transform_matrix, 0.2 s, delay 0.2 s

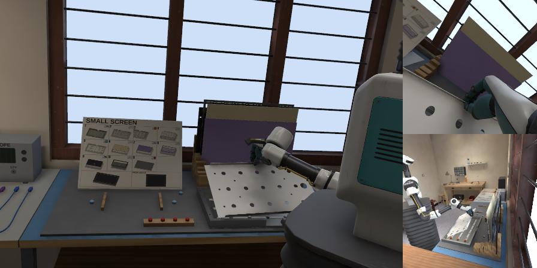R 503 -499 996, 27 -26 -93, 66 -65 38, 0, tips 15 41 124, 24 50 125, 7 52 125, -10 43 56, -22 42 50. Base. Camera -64 727 1433, 55 -80 -25, -81 -58 8
matrix: 0.700 0.662 0.268 0.503 0.715 -0.649 -0.262 -0.499 0.000 0.375 -0.927 0.996; gripper: 0.000; thumb: 0.015 0.041 0.124; index: 0.024 0.050 0.125; middle: 0.007 0.052 0.125; ring: -0.010 0.043 0.056; little: -0.022 0.042 0.050
base: 0.000 0.000 0.000

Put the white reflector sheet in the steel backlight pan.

matrix: 0.705 0.652 0.278 0.497 0.709 -0.648 -0.278 -0.517 -0.001 0.393 -0.920 0.996; thumb: 0.020 0.075 0.105; index: 0.019 0.033 0.117; middle: 0.005 0.037 0.116; little: -0.021 0.042 0.050
